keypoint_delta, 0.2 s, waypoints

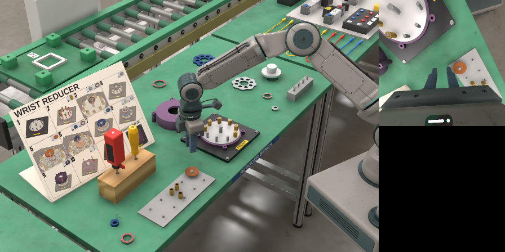R 0 1079 1362, 1 100 0, 36 0 -93, 24. Base. Camera 1152, 0 59 81, 100 0 0

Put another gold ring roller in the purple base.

R483503447497501497502500499 B500500500
